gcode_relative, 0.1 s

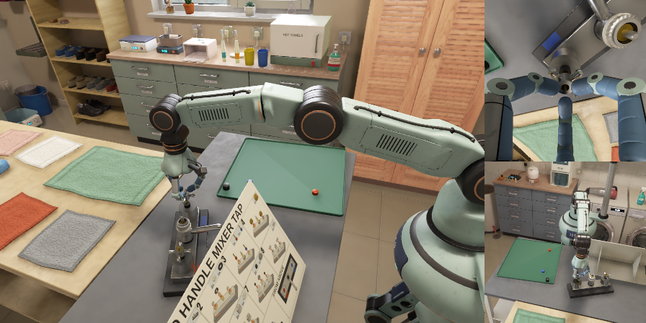R 687 118 143, 0 0 -100, 73 68 1, 17, tips 0 -16 133, 15 8 133, -14 8 133. Base. Camera 262 685 738, 32 -75 -59, -93 -36 -5

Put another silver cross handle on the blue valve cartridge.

G91 G1 X0.0 Y0.0 Z0.0 A0.0 B0.0 C0.0 S0.0
M100 (thumb) 0.0 8.3 -4.0
M100 (index) -9.2 -5.7 -6.0
M100 (middle) 9.3 -4.8 -6.9
